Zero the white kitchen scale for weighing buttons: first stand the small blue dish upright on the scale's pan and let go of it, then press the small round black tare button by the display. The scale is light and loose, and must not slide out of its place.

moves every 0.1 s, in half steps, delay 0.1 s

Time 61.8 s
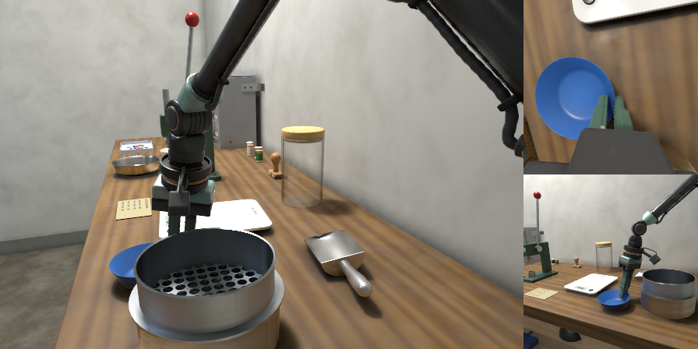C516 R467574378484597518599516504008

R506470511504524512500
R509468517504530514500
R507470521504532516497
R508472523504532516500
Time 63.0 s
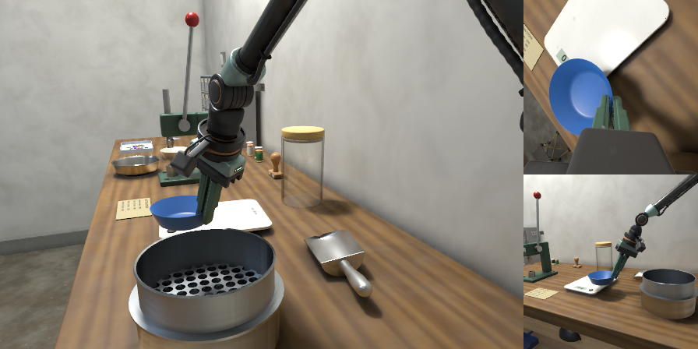C516 R476562398474589538576543452004

R548502592500518500500
R543506584502514500500
R537510573502512500500
R528518552502508500500
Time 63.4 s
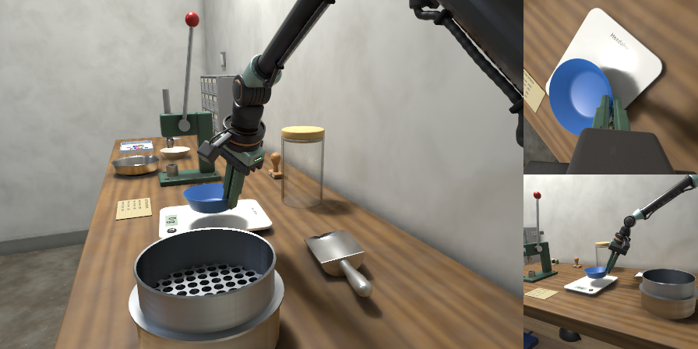C516 R485563417479589541570543443004

R517522530500506500500
R508514515
hold
R500500500
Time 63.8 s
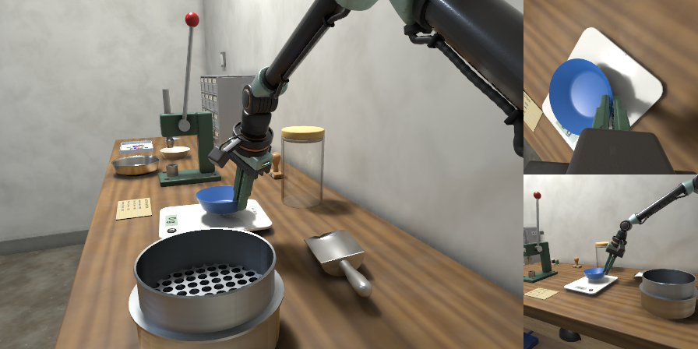C516 R488566423481589541568543440004

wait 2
R500510500500498498500
R500520500500496498500
R500518500500498498500
R502512500500500498518
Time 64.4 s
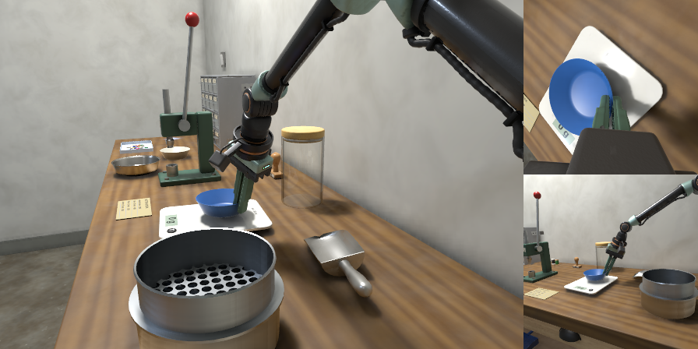C516 R488568423481589541569542441004

R500506500500500500500
hold
hold
hold
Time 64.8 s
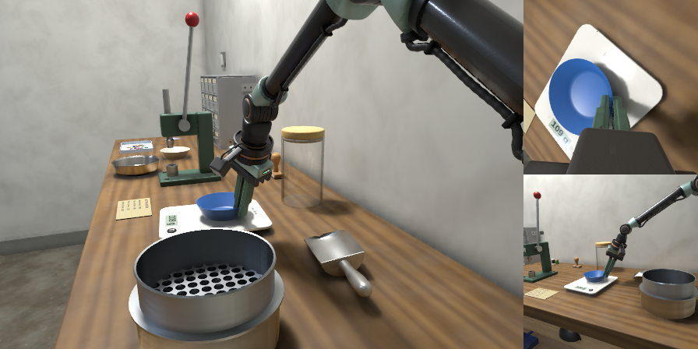C516 R488570423481589541570542442004

hold
hold
hold
hold
